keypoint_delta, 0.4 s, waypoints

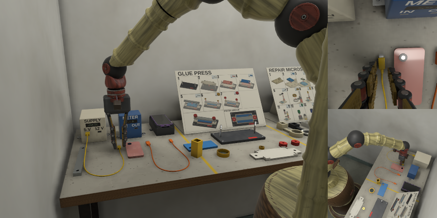R -168 361 811, 0 100 0, 97 0 26, 20. Camera 1235, 0 28 96, 100 0 0

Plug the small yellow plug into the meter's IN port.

R497505501499499500499500500
